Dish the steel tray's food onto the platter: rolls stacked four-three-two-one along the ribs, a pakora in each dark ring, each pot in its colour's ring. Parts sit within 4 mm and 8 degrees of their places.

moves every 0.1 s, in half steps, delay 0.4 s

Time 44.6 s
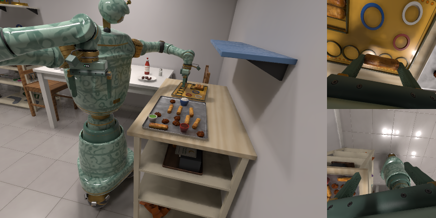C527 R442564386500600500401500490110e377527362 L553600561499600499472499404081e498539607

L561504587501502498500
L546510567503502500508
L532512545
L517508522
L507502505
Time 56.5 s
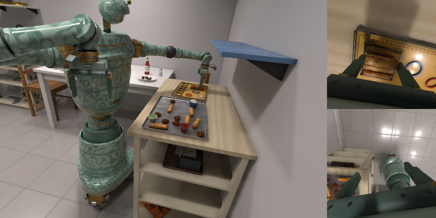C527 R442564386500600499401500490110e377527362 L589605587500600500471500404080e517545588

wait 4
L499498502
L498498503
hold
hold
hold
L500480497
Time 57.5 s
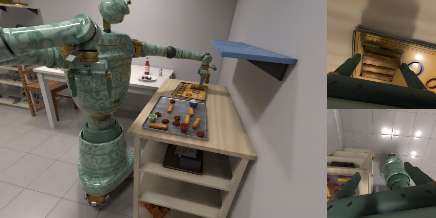C527 R442564386500600499401500490110e377527362 L589605587500600500471500404101e517546588

L495462489500504500460
L484458457500514500460
L474470423500524500460
L470484400500528500500
L467494394500530500500
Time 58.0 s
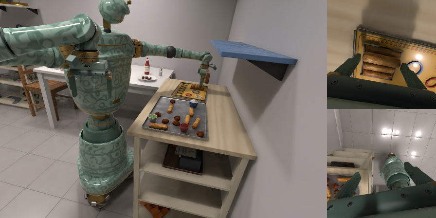C527 R442564386500600499401500490110e377527362 L589600586500600500469500405101e517544589

L466500393500532500500
L464502391499532502460
L465502390499532502473
L465502390499532502500
L466502393499532502500
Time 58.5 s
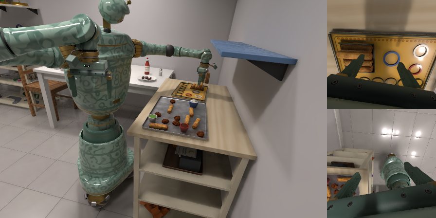C527 R442564386500600499401499490110e377527362 L581597560501600501445501416061e515543591

L464502391497532500500
L466502393498532499500
L466502393500532500500
L466502393499532502500
L466502393499532502500
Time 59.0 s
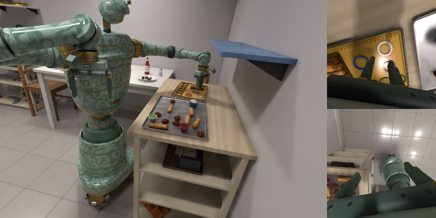C527 R442564386500600499401500490110e377527362 L572598532500600500424500435034e520545584

L466500393500532500500
L466500393500532500500
L466500393498532499500
L466502395497532500500
L466502395499530502500
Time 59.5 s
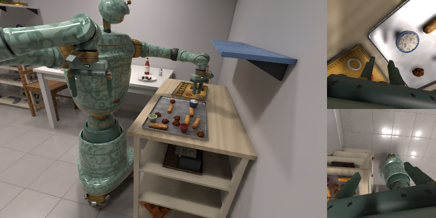C527 R442564386500600499401500490110e377527362 L564599507500600501410500457034e528547568

L467502394500530500500
L466500393498532499500
L466502393498532499500
L466500393498532499500
L466502395500532500500
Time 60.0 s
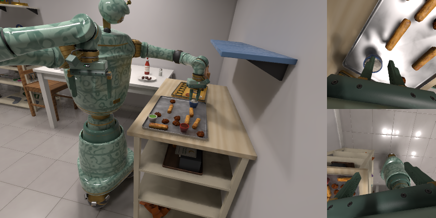C527 R442564386500600499401499490110e377527362 L555599479500600501401500484034e532547546

L467508398500530500500
L469518405498528499500
L476526429498520499500
L487530459498512499500
L496522485
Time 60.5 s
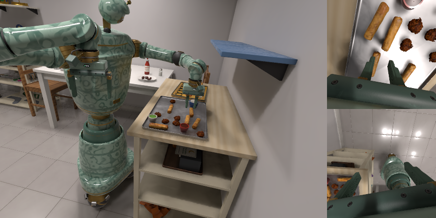C527 R442564386500600499401500490110e377527362 L545601448500600501401500516034e529546520

hold
L500500503
hold
hold
L503506502
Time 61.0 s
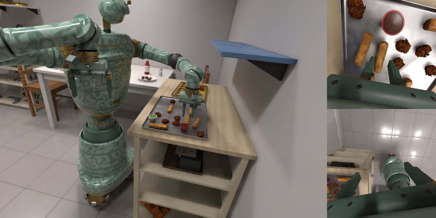C527 R442564386500600499401500490110e377527362 L543606440500600500403500523034e525548510

L504514505499502502500
L504530505
L500538503500500500497
L499530502500500500496
L500512500
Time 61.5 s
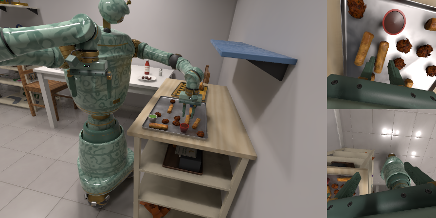C527 R442564386500600500401500490110e377527362 L543608441500600500403500524034e525549511

L500502500500500500497
hold
L499498502500500500497
L499498502
L500498500500500500497
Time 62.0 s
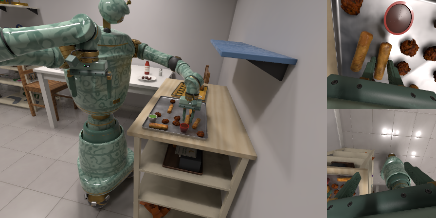C527 R442564386500600499401500490110e377527362 L544614441499600500403499524027e525552510

hold
hold
L499478504500500500497
L500456510
L506432529
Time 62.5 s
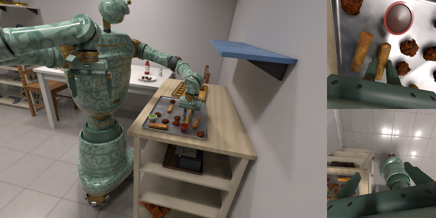C527 R442564386500600500401500490110e377527362 L544614441499600500403499524022e525552510

L510420551e524462556
L518430579
L521450598
L523470609500502500500
L524484612
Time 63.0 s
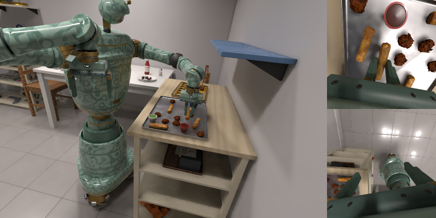C527 R442564386500600500401500490110e377527362 L545599448500600500403500524021e528546517

L524494615
L524498615
L524502615502502501500
L524502615
L524502615
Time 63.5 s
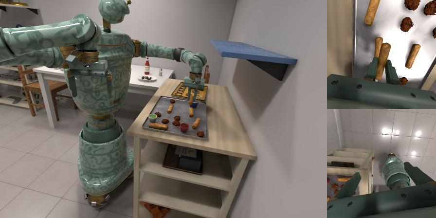C527 R442564386500600500401500490110e377527362 L552594476500600499403501525021e533542544

L524500615
L524500615502502501500
L524500615
L525500613
L524500612500500500500
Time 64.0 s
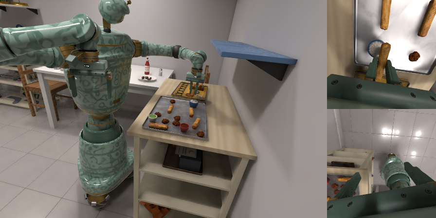C527 R442564386500600500401500490110e377527362 L558594503500600500403500526021e528540569

L524500612
L524500612500502500500
L524500612
L524500612
L525500613
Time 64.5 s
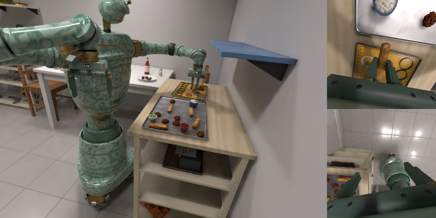C527 R442564386500600500401500490110e377527362 L564595533500600499404500527021e518539588

L525500613502502501500
L524502612
L524506612
L523512609501500498500
L522518604
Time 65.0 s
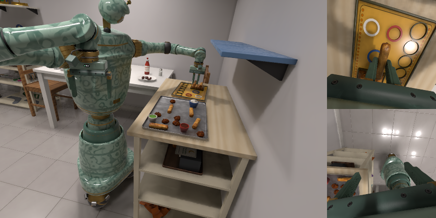C527 R442564386500600500401500490110e377527362 L572595565499600499404499529021e509539598

L518524576501502498500
L511526547
L505518521
hold
hold
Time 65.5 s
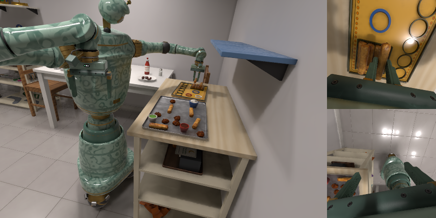C527 R442564386500600499401500490110e377527362 L577600590500600500404500530021e506540601

hold
hold
L500506497
L501514496
L501516496
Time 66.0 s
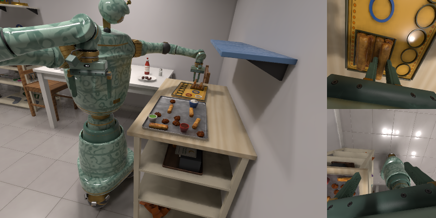C527 R442564386500600499401500490110e377527362 L577601591500600500405500530021e506540601

L500514500
L499512502
L500510500500500500510
hold
hold
hold
